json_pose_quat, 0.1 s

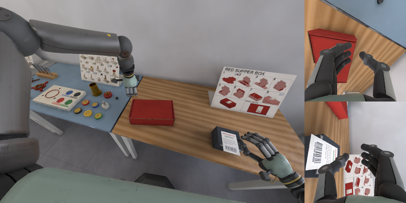R 370 -387 163, 84 53 -9, 10 0 99, 31, tips 0 -25 145, 23 23 146, 0 23 146, -23 23 147. L 605 208 173, 14 4 -99, 96 24 15, 20, tips 0 19 145, 23 -18 147, 0 -18 147, -23 -18 147. Base. Camera 130 9 632, 66 10 -74, 14 -99 0
{"right": {"position": [0.370, -0.387, 0.163], "rotation": [0.309, 0.375, 0.635, 0.601], "gripper": 0.031, "thumb": [0.000, -0.025, 0.145], "index": [0.023, 0.023, 0.146], "middle": [0.000, 0.023, 0.146], "ring": [-0.023, 0.023, 0.147]}, "left": {"position": [0.605, 0.208, 0.173], "rotation": [0.044, 0.615, 0.785, 0.061], "gripper": 0.020, "thumb": [0.000, 0.019, 0.145], "index": [0.023, -0.018, 0.147], "middle": [0.000, -0.018, 0.147], "ring": [-0.023, -0.018, 0.147]}, "base": [0.000, 0.000, 0.000]}

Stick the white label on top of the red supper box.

{"right": {"position": [0.371, -0.387, 0.163], "index": [0.023, 0.022, 0.146]}, "left": {"position": [0.606, 0.208, 0.172], "thumb": [0.000, 0.020, 0.145], "middle": [0.000, -0.018, 0.146]}, "base": [-0.016, 0.024, -0.088]}
